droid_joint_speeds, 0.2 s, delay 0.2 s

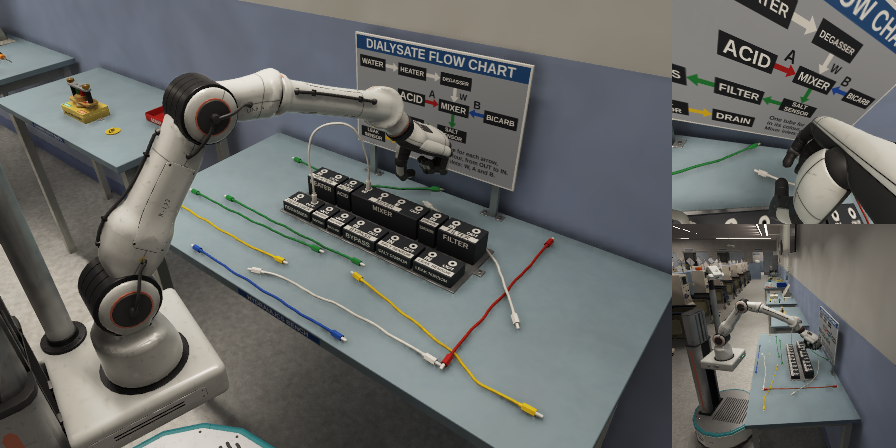R joints -3 31 81 -9 32 9, 827 71 128, 8 16 -98, 98 -18 5, 9, tips 24 45 155, 25 89 157, 9 61 105, -14 57 93, -30 56 84. Torso joints 455. Base. Camera -1 -829 836, 44 69 -57, 83 -56 -5

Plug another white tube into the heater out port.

[0.06, 0.42, -0.30, 0.26, -0.02, -0.04, 0.93, 0.000, 0.000, 0.000, 0.000, 0.000, 0.000, 0.000, 0.000, 0.000, 0.000, 0.000, 0.000, 0.000, 0.000, 0.000, 0.000, 0.000, 0.000, 0.00]
